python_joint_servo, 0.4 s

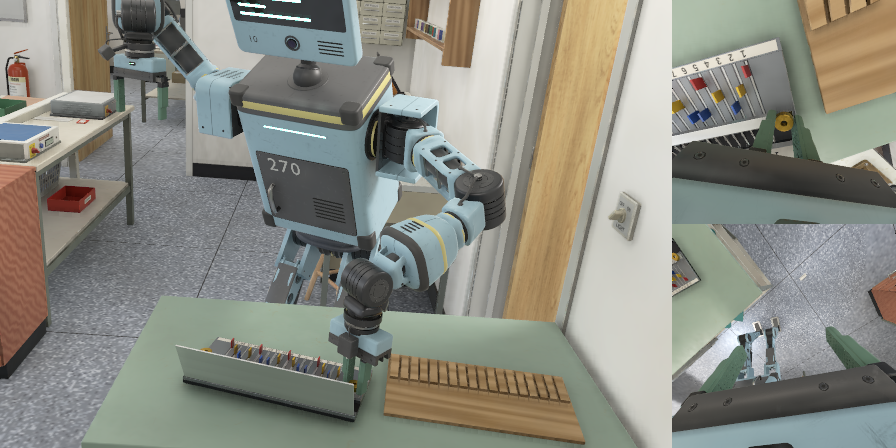R joints 19 134 33 117 137 -86 41, 364 -293 1171, 0 0 -100, 0 -100 0, 110. L joints 109 50 -104 81 -91 69 -165, 558 366 786, 1 -1 -100, 28 96 0, 23. Torso joints 408. Base. Camera 1507 713 1477, -86 -37 -35, -42 90 8
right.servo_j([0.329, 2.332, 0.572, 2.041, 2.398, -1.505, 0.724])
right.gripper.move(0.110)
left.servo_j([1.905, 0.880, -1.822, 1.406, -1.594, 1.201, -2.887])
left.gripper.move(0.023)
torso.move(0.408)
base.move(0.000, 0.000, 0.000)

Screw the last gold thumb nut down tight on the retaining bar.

left.servo_j([1.903, 0.879, -1.823, 1.406, -1.595, 1.200, -2.887])
left.gripper.move(0.034)
